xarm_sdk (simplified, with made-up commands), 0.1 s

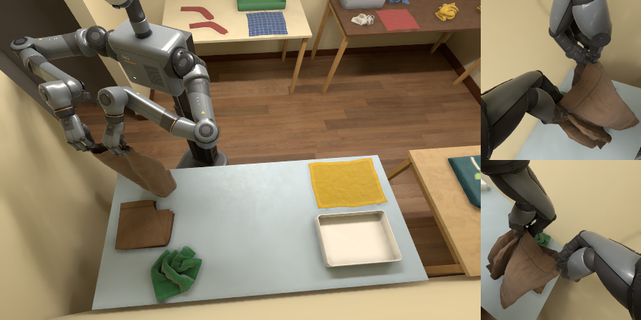R 488 -51 538, -3 8 -100, 80 60 3, 0, tips 16 46 120, 24 54 124, 6 54 124, -13 50 121. L 455 56 519, -4 8 -100, -100 -3 3, 1, tips 14 -35 124, 24 -51 125, 6 -54 127, -13 -48 121. Base. Camera 720 690 1329, -43 -18 -88, -37 93 0
right.set_servo_cartesian([488.4, -51.1, 538.0, 178.5, -4.5, 126.8])
right.set_gripper_position(0)
right.move_thumb(16.4, 45.8, 120.4)
right.move_index(24.1, 53.9, 123.9)
right.move_middle(5.6, 54.1, 123.5)
right.move_ring(-12.8, 50.0, 120.9)
left.set_servo_cartesian([455.4, 56.0, 519.1, 178.1, 4.8, -88.6])
left.set_gripper_position(10)
left.move_thumb(14.5, -34.9, 123.7)
left.move_index(23.8, -50.9, 125.0)
left.move_middle(5.6, -54.1, 126.6)
left.move_ring(-12.7, -48.2, 121.3)
base.move(0.0, 0.0, 0.0)

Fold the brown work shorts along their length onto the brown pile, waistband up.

right.set_servo_cartesian([493.3, -55.7, 530.4, 178.5, -4.5, 126.7])
right.move_thumb(21.3, 67.5, 108.9)
right.move_index(22.3, 36.8, 116.0)
right.move_middle(5.6, 47.2, 120.1)
right.move_ring(-13.1, 50.6, 120.9)
left.set_servo_cartesian([460.2, 52.5, 512.6, 178.1, 4.8, -89.0])
left.set_gripper_position(0)
left.move_thumb(21.2, -70.8, 106.7)
left.move_index(21.8, -29.4, 114.1)
left.move_middle(5.6, -40.1, 119.2)
left.move_ring(-13.1, -47.9, 121.2)
